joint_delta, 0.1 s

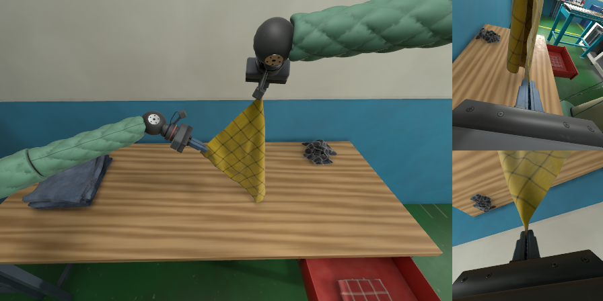R joints 121 42 -109 124 67 -78 -87, 744 -116 1362, 67 -7 -74, 13 99 1, 2. L joints 64 51 -72 108 120 -51 -59, 723 85 1124, -8 -86 -51, -100 9 0, 2. Torso joints 836. Base. Head 0 40. Camera 150 2 1604, 76 0 -65, 0 -100 0

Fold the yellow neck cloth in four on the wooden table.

R491481496471533464558498 L529506488495473474533499 B500500500
